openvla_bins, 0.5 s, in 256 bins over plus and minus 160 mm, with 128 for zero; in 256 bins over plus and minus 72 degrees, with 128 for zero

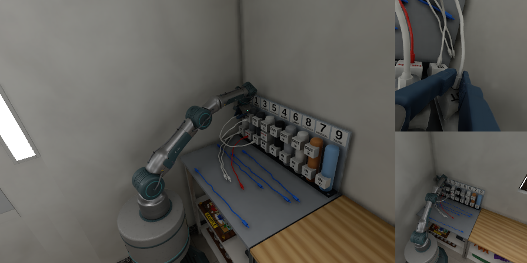R 267 -111 1528, -12 53 84, -42 -80 43, 11. Base. Camera 867, -13 -87 -48

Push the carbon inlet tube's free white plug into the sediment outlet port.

121 130 128 130 131 126 75 128 128 128
